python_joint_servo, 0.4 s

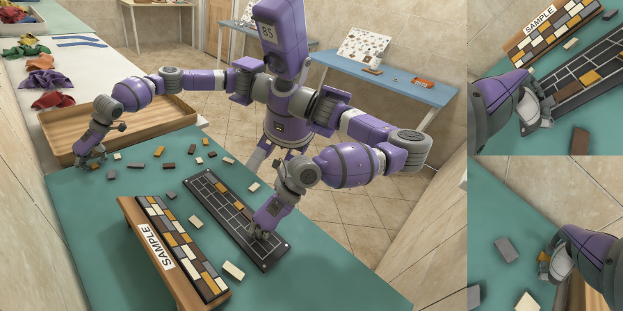R joints 124 52 -92 59 -102 53 -158, 699 -414 5, 0 0 -100, 99 -17 0, 8, tips 18 30 107, 18 62 108, 6 44 64, -10 43 56. L joints 145 54 -114 108 78 -55 44, 565 194 20, -10 3 -99, -96 25 11, 15, tips 17 -26 107, 17 -68 108, 6 -43 74, -10 -40 66. Torso joints 296. Base. Camera 954 277 605, -67 -37 -64, -55 83 10
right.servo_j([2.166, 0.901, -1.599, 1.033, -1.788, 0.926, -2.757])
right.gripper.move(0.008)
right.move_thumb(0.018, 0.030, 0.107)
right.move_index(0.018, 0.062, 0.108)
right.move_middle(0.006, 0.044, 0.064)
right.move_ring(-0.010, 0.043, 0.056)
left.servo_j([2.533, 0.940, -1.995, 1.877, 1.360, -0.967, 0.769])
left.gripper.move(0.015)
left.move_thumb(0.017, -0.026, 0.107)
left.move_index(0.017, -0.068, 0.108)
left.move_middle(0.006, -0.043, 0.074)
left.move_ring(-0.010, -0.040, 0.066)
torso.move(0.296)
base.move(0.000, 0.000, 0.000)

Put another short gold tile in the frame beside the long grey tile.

right.servo_j([2.237, 0.939, -1.614, 1.192, -1.839, 1.017, -2.625])
right.gripper.move(0.000)
right.move_thumb(0.019, 0.036, 0.104)
right.move_index(0.019, 0.056, 0.106)
right.move_middle(0.006, 0.045, 0.063)
right.move_ring(-0.010, 0.042, 0.057)
left.servo_j([2.569, 0.964, -1.966, 1.902, 1.432, -0.976, 0.654])
left.move_index(0.018, -0.068, 0.108)
left.move_middle(0.006, -0.044, 0.074)
